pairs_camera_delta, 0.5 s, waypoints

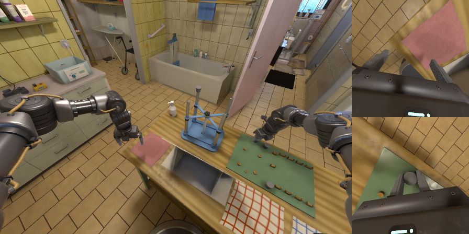R 523 145 847, -3 57 82, 98 -15 14, 32. L -251 145 736, 0 71 70, 100 -3 3, 110. Base. Camera 729, 0 -71 -71

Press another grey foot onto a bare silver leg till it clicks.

R: position x=-1 y=-16 z=-16 rotation rx=-0.1 ry=+0.0 rz=+0.0 grip=-4 | L: position x=+0 y=+0 z=+0 | base forward=+0 left=+0 turn_left=+0.0
